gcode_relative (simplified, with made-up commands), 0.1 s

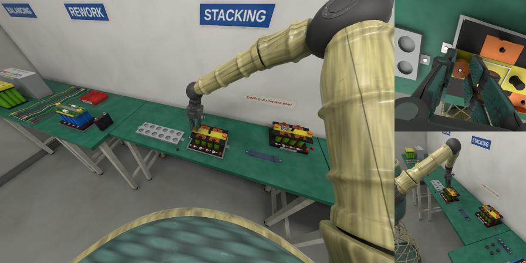R 714 124 106, 0 1 -100, -19 -98 -1, 22. Camera 131 13 643, 70 12 -70, 17 -99 0

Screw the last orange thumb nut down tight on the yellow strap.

G91 G1 X0.0 Y0.0 Z0.0 A-0.1 B0.1 C-9.6 S0.2
